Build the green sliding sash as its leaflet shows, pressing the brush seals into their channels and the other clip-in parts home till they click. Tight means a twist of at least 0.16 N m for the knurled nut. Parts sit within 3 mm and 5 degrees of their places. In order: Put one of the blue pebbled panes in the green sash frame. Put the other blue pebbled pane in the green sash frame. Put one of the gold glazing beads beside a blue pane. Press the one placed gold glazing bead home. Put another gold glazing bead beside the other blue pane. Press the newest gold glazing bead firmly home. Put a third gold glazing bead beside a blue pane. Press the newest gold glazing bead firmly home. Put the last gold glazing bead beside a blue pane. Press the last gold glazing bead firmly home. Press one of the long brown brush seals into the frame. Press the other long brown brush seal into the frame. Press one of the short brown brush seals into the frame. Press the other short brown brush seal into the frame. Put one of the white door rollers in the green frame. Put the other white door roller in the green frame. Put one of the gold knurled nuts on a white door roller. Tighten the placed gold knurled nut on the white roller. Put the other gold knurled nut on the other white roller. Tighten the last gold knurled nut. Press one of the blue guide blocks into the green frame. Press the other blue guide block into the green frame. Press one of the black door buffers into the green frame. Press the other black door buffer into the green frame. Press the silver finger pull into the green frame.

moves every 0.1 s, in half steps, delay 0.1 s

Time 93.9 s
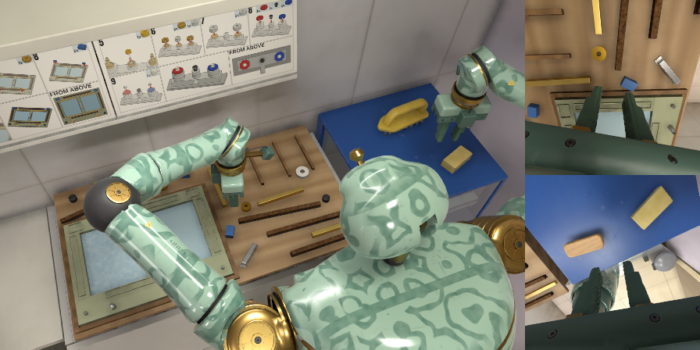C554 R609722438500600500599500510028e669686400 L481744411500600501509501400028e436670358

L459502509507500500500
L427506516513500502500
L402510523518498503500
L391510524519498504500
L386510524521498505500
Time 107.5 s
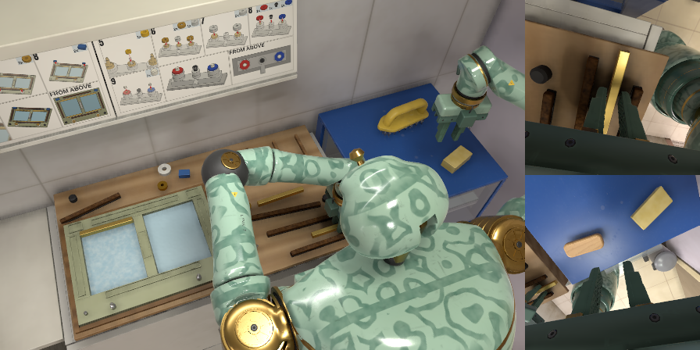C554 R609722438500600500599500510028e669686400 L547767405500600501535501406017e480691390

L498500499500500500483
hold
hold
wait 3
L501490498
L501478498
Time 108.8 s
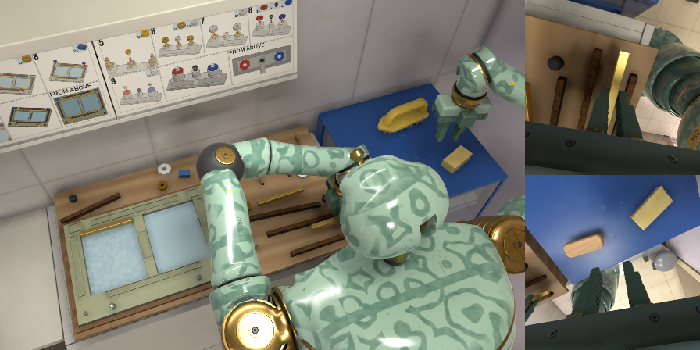C554 R610722438500600500599500510028e669686400 L544754404500600501534501406011e476682388

L406476476499500502500
L385490468
L377496465
L374500466498500503500
L376500467
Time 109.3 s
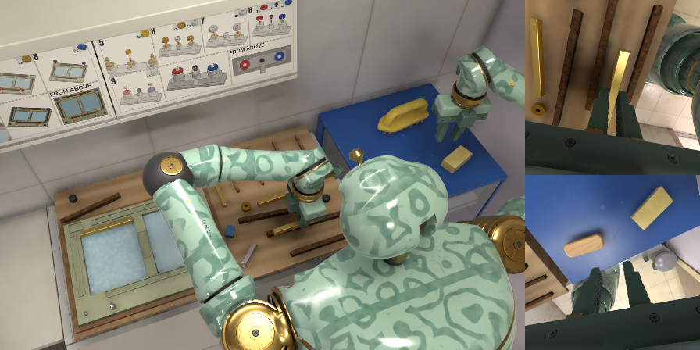C554 R609722438500600500599500510028e669686400 L516750397500600501534501406011e449678375

L376502467499500504500
L373500467
L374500466498500503500
L376500467
L376502467498500503500
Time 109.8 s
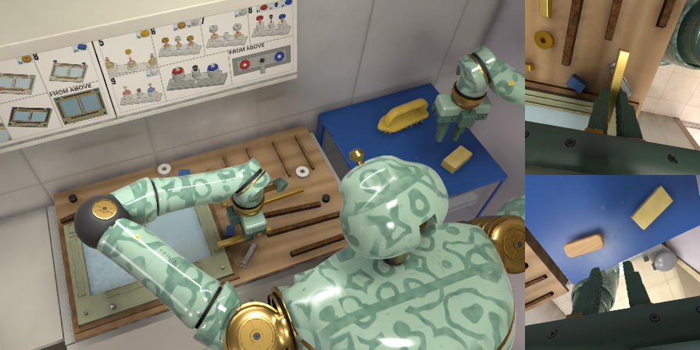C554 R609722438500600500599500510028e669686400 L483751388498600500534501406011e426678349

L376502467
L377506468499500504500
L388514471
L424532479
L458544489
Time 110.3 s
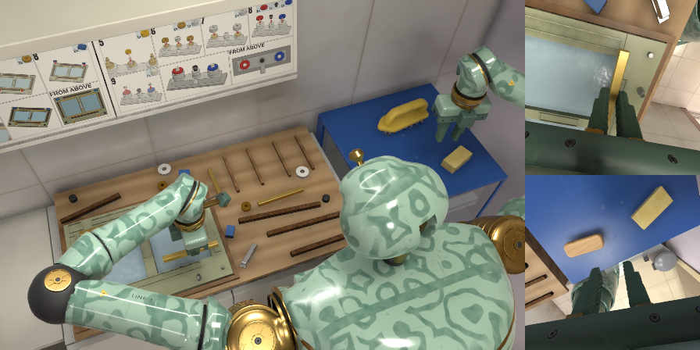C554 R609722438500600500599500510028e669686400 L455754380497600500535501406011e417684322

L484542495
L497528498
L500514500
hold
hold
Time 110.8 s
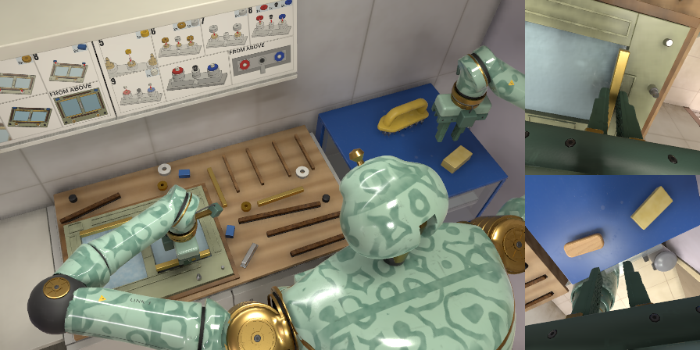C554 R609722438500600500599500510028e669686400 L453761380496600500534501406011e416687322

hold
L500502500
L500508503499500502500
L500510503
L500508503
L502504501501500498500
hold
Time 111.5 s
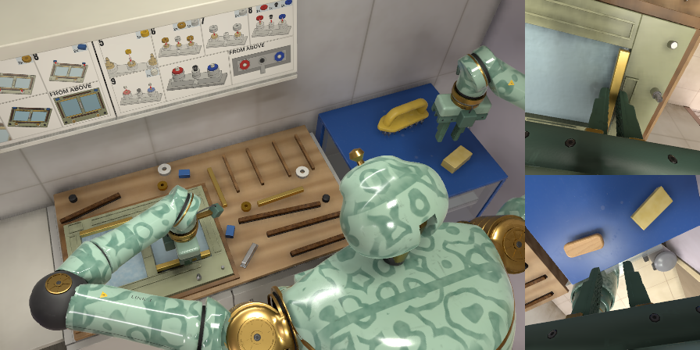C554 R609722438500600500599500510028e669686400 L453763381495600499534501406011e416687324

L501502498502500494500
L501504498503500492500
L500502497
L501500496501500498500
hold
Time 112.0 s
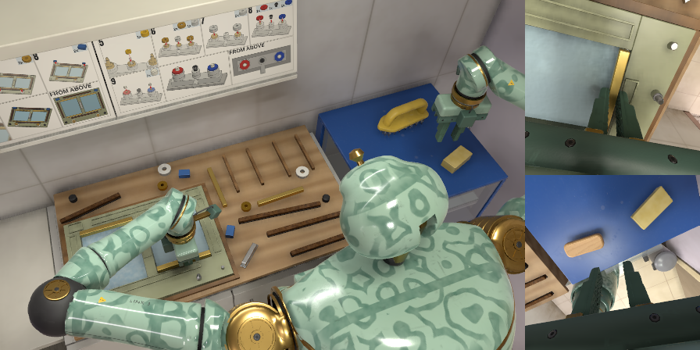C554 R609722438500600500599500510028e669686400 L453764380499600501534501406011e416689322

hold
hold
L501498498500500500510
L501498498500500500506
hold
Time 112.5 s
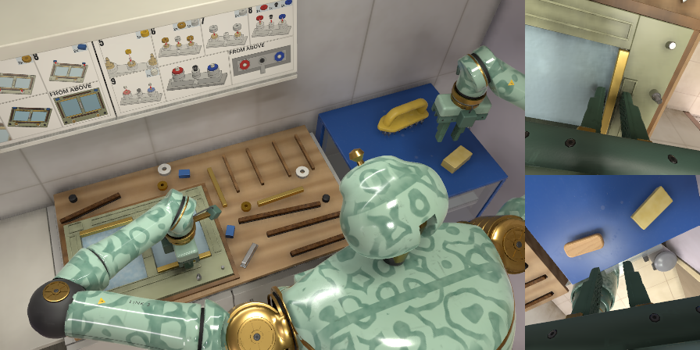C554 R609722438500600500599500510028e669686400 L453764380499600501534501406018e416689321

hold
L500496500
L500492500
L496490505
L487494515
L485504517
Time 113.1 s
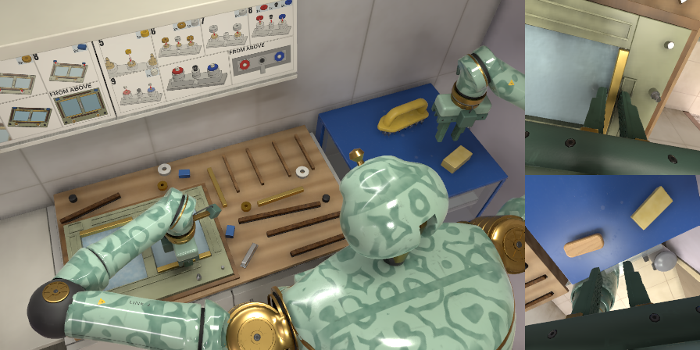C554 R609722438500600500599500510028e669686400 L453762381499600501534501406017e416688322

L491516509
L499522502
L501526498
L501530498
hold
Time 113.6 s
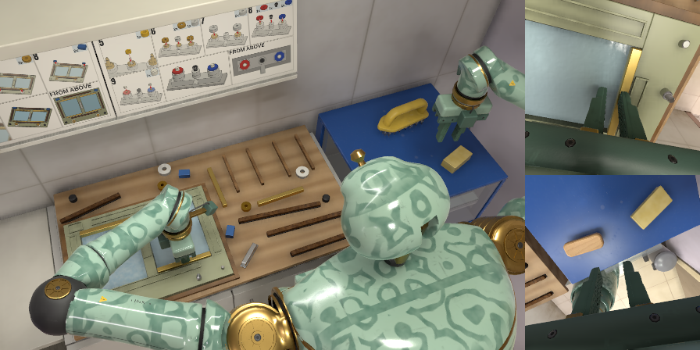C554 R610722437500600500599500510028e669686400 L451763383499600501534501406017e416689323

L500522497
L500506497
L501496498
hold
L501496498
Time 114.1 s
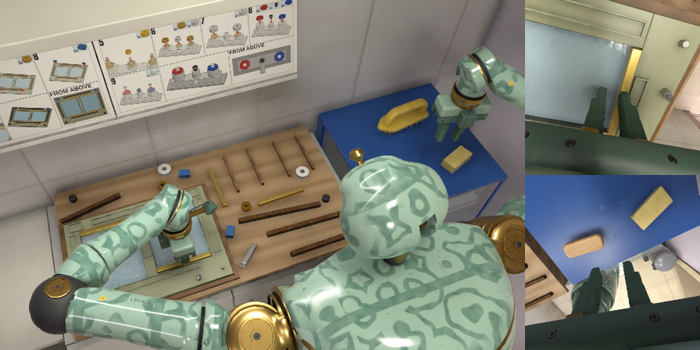C554 R609722438500600500599500510028e669686400 L451763383500600500534501406017e416689323

hold
hold
hold
L500488500500500500504
L500476500
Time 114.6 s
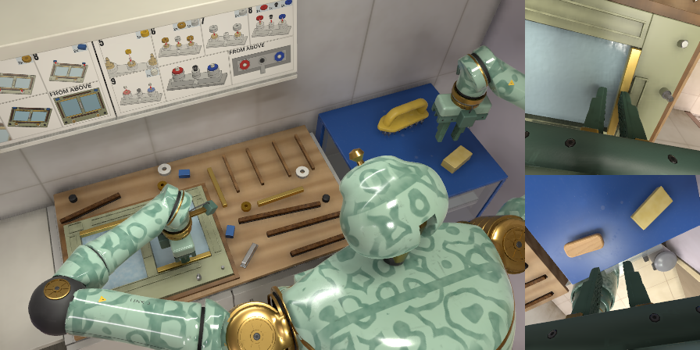C554 R609722438500600500599500510028e669686400 L451762383499600501534501406019e416688322

L503460502
L513448507
L542452528502500501500
L574466551504498501500e521466580
L598484569504498501500e535468612
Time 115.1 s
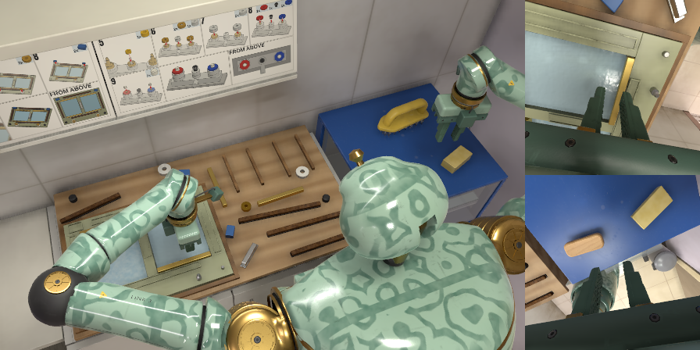C554 R609722438500600500599500510028e669686400 L459751388499600503535503406021e418683330

L610494577506498502500
L614500581506498502500
L616500582507498500500
L616500582507498500500
L616500582509500501500
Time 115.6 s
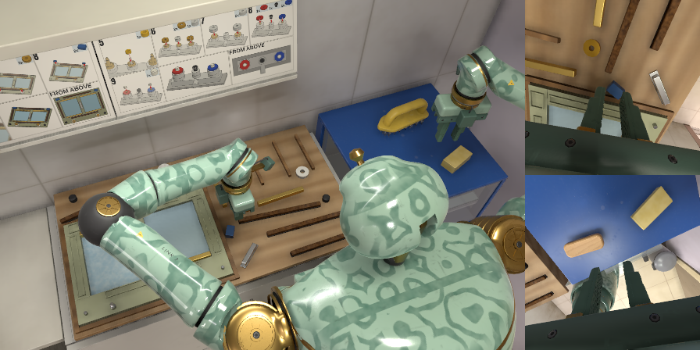C554 R609722438500600500599500510028e669686400 L489751410497600507536507407021e435679362

L616502582509500501500
L608506579509498501500
L581524562
L549540541
L519542521504500498500
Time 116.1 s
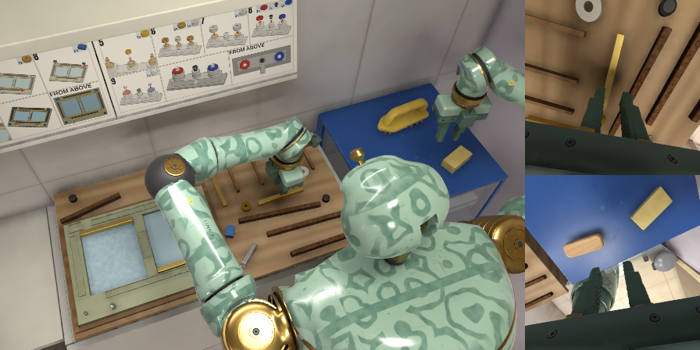C554 R610722438500600500599500510028e669686400 L512755427495599511537512408021e457683381

L503530510
L498516503
L500506500
hold
hold
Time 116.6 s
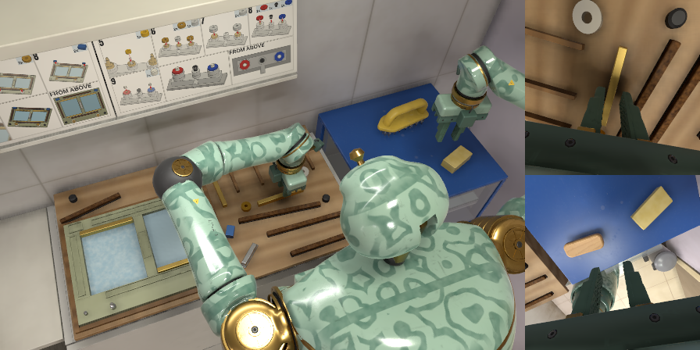C554 R609722438500600500599500510028e669686400 L513759428496599512537513408021e458686382

L498504499
L497512500
L499524502
L499530502
L499526502
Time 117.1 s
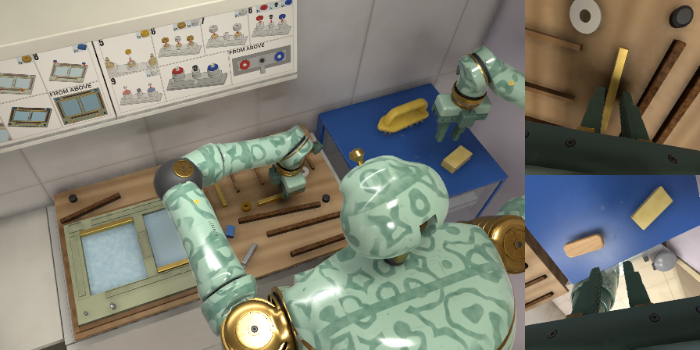C554 R609722438500600500599500510028e669686400 L513764429496599512537513408021e458689383

L499516502
L500508500
hold
hold
hold
L500498500500500500479
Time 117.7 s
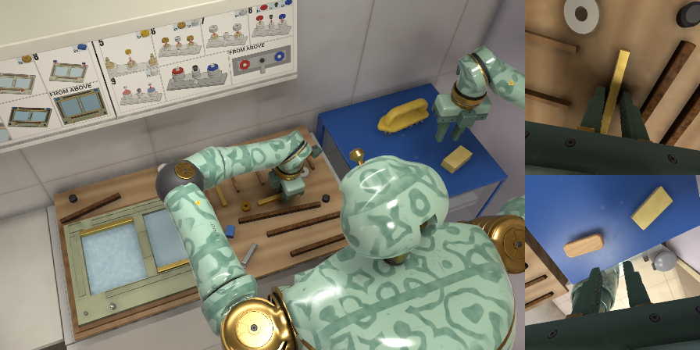C554 R609722438500600500599500510028e669686400 L512766429496599512537513408021e458690383

hold
hold
hold
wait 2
L500490497
L501478496
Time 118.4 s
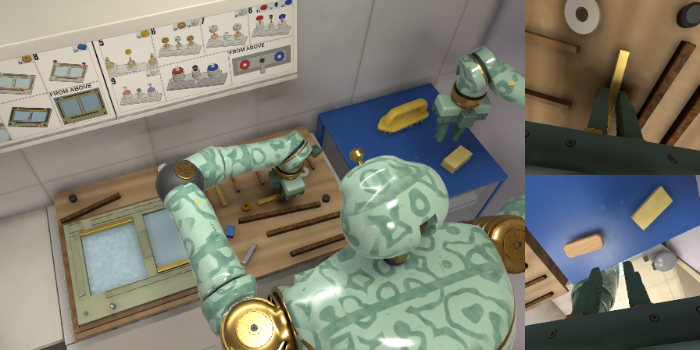C554 R609722438500600500599500510028e669686400 L512766429496599512537513408011e458690383

L502460494
L501448491
L492444487
L476446478
L443460459497500500500
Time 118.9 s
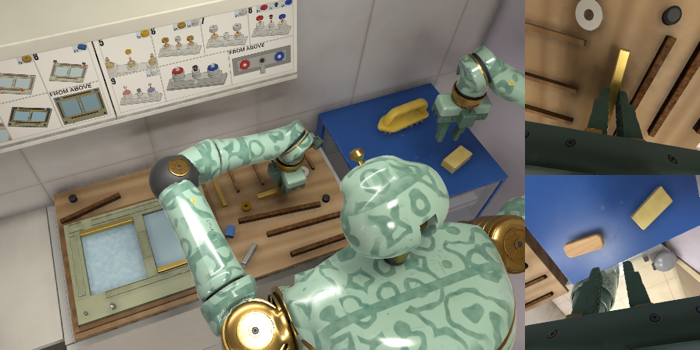C554 R610722438500600500599500510028e669686400 L511753426496599513537513408011e455682379

L413478442
L393490432497502500500
L387496431496502502500
L386500429
L387500431496500502500
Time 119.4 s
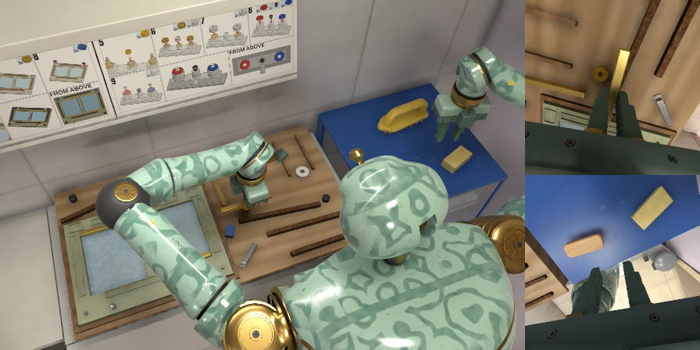C554 R609722438500600500599500510028e669686400 L484750409496599511536512407011e433679359

L387500428
L387500428496500502500
L386500429496500502500
L386500429496502502500e463516377
L388502429496502502500e474524380
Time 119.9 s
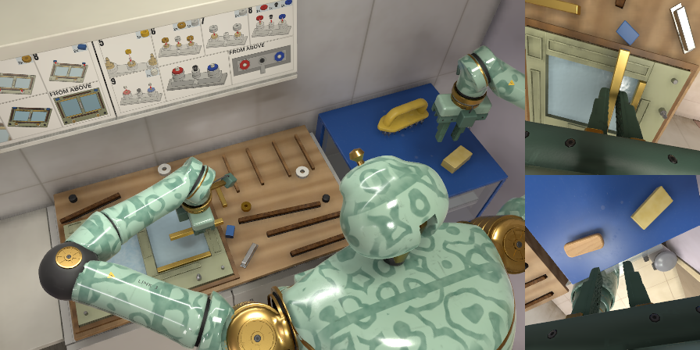C554 R609722438500600500599500510028e669686400 L455750391495599509535510407011e418682327

L388500429496500502500e481542380
L387500431496500502500e491552387
L387502431496502502500e501554397
L392508434496502502500e509554410
L400516440e513546428
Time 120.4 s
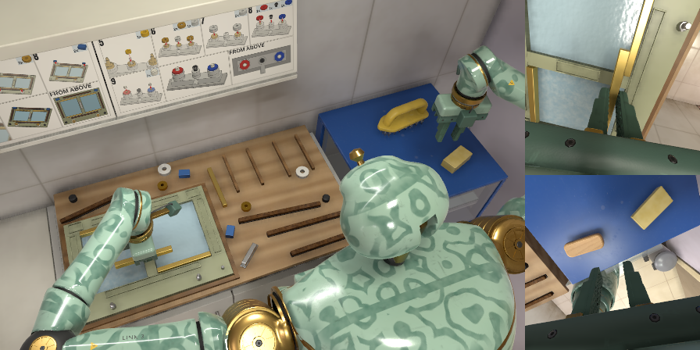C554 R609722438500600500599500510028e669686400 L427751373495600507534508406011e416695298

L429532461496500502500
L461546479
L485542494
L494528498
L498514499
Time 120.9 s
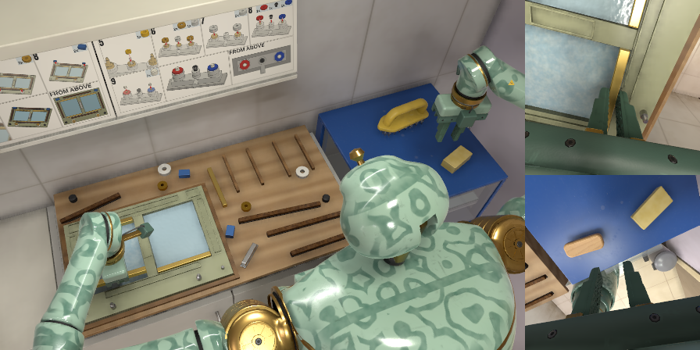C554 R609722438500600500599500510028e669686400 L416760368494600505534507406011e418699293

hold
hold
hold
L498502499503500502500
L496506495505500504500
L496510495
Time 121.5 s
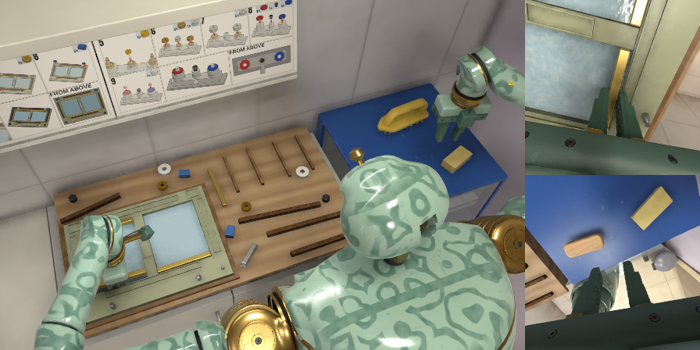C554 R609722438500600500599500510028e669686400 L416761367493600507534509406011e418700292

L498508499
L503504502501500498500
L504502501
L503500500502500494500
L501500498503500492500
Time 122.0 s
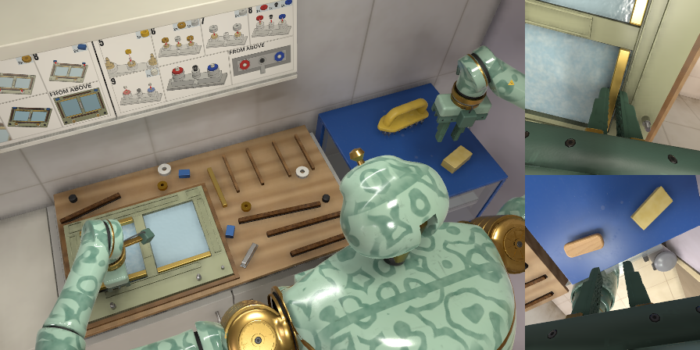C554 R609722438500600500599500510028e669686400 L416763367495600508534509406011e418700291

L500500497
L501500496
hold
hold
hold
L501498498500500500510
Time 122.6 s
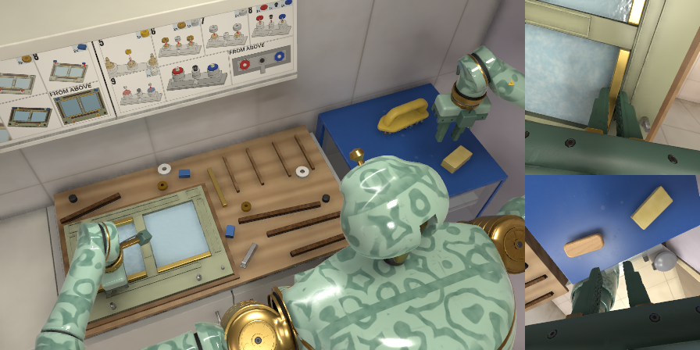C554 R609722438500600500599500510028e669686400 L416763367497600509534510407011e418701290

L501498498500500500506
hold
hold
L502498501495500496500
L503494502487500493500
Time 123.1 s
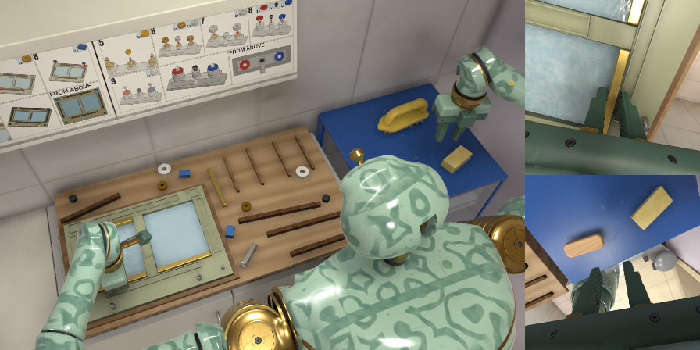C554 R609722438500600500599500510028e669686400 L416763367498600508534508406017e418700291

L497492508485500494500
L483494513491500499500
L481502513496500502500
L488514506
L497520500
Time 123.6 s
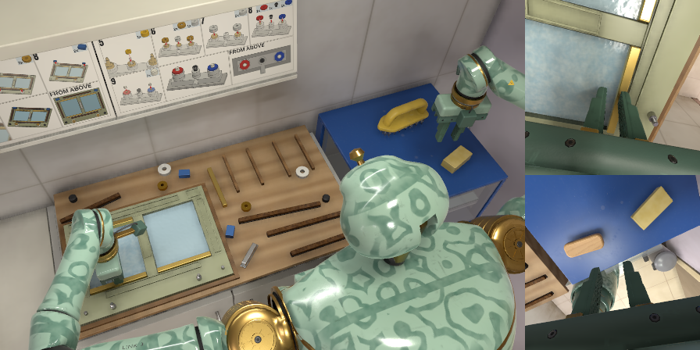C554 R609722438500600500599500510028e669686400 L414763369500600500534500406017e416697298

L500522500
L501526498
L501526498
L501518498
L501500498
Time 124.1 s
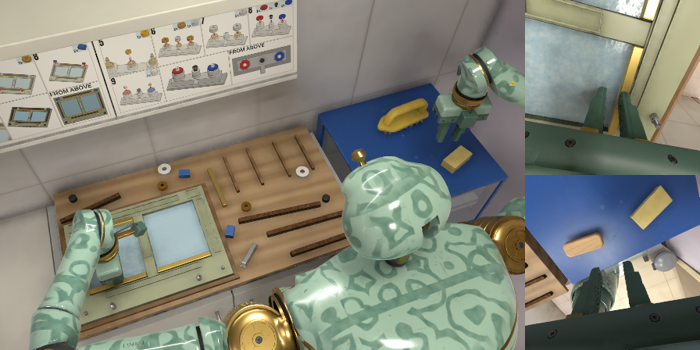C554 R610722438500600500599500510028e669686400 L414764369499600500534500406017e416697299

L501492498
hold
L501494498
hold
hold
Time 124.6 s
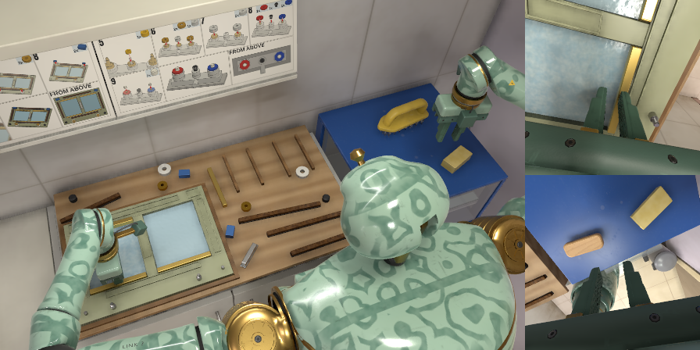C554 R609722438500600500599500510028e669686400 L414763369499600500534500406017e416697298

hold
L501488498500500500504
L502476501
L505460504500502500500
L511448513502508501500
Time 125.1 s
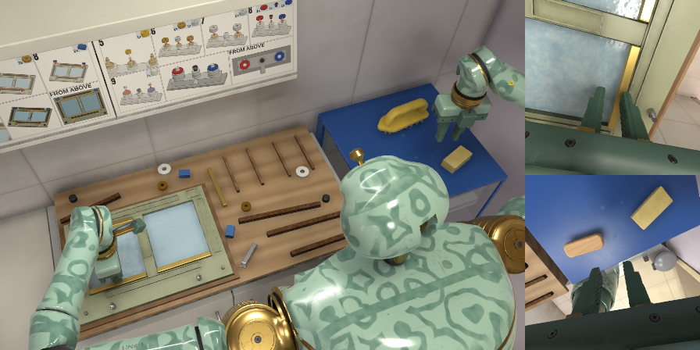C554 R609722438500600500599500510028e669686400 L414758369499600500534501406021e416697297

L532454538502526501500
L555466564503546502500
L570482583505560504500
L579492592505566504500
L581500593506566502500
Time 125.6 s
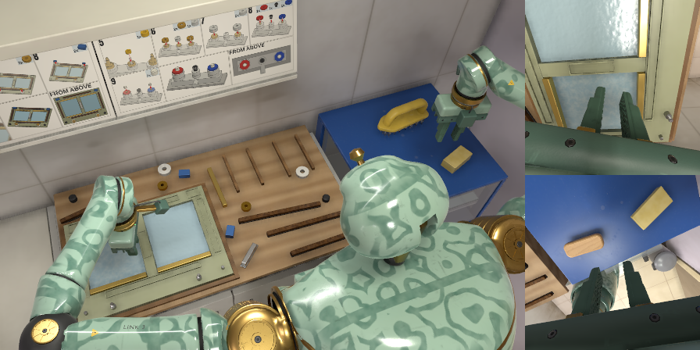C554 R609722438500600500599500510028e669686400 L428750386497600504493504400021e415689314

L582500594506568502500
L584500596507568500500
L583498597508568499500
L581500596508568499500
L581500596508568499500
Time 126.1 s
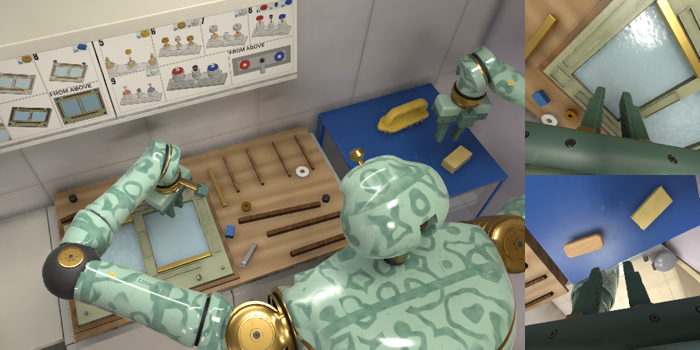C554 R609722438500600500599500510028e669686400 L450750412500599510436508423021e421684341

L583502597510566497500
L579506592508564496500
L560524571507548497500
L539540548504530498500
L520540524504514498500
